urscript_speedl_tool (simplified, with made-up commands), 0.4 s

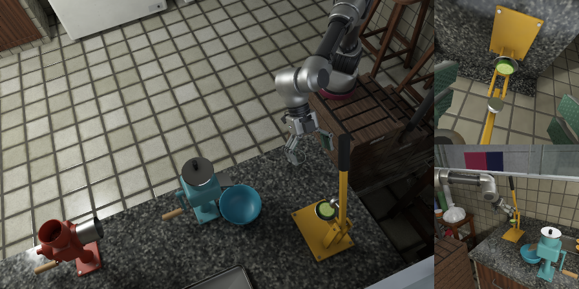R 210 919 526, 24 77 -59, 92 0 38, 112. Camera 1220, -8 84 54, 100 10 0

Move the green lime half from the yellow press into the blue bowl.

speedl(in_tool([-0.012, 0.000, 0.049, 0.00, 0.00, 0.00]), a=5)
rq_move(50)
